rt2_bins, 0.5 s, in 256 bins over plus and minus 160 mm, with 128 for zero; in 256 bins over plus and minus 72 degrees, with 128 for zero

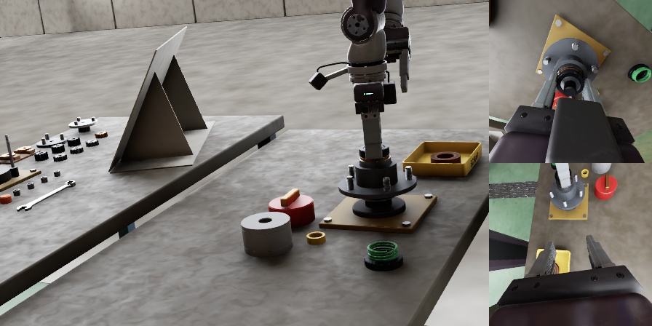R 387 -77 190, -4 64 -77, 100 5 0, 60. L 378 157 128, 0 0 -100, -16 99 0, 51. Base. Camera 115 1550 520, 33 -90 -27, -94 -31 -12

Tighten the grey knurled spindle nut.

0 128 128 128 128 128 128 93 127 128 128 129 128 127 145 128 128 128
